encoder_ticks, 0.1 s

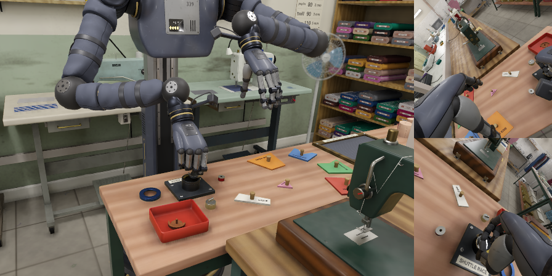R joints 26 29 -50 106 10 -77 53, 516 -122 43, 0 0 -100, 100 0 0, 0, tips 18 37 106, 19 52 108, 7 44 67, -10 41 60, -22 40 55. L joints 66 34 -76 126 37 -98 81, 466 76 212, 0 0 -100, -100 0 0, 96, tips 15 12 123, 21 -106 124, 4 -106 125, -13 -107 122, -28 -104 102. Torso joints 754. Camera 1187 -439 434, -83 43 -36, 44 90 4
2349,2381,1475,3253,2161,1176,2656,0,18,37,106,19,52,108,7,44,67,-10,41,60,-22,40,55,2797,2438,1188,3486,2465,931,2973,96,15,12,123,21,-106,124,4,-106,125,-13,-107,122,-28,-104,102,754

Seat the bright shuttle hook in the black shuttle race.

2362,2413,1478,3262,2217,1213,2596,0,18,39,105,20,50,107,7,44,67,-10,41,60,-21,40,54,2797,2437,1188,3486,2465,930,2973,96,15,12,123,21,-106,124,4,-106,125,-13,-107,122,-28,-104,102,754
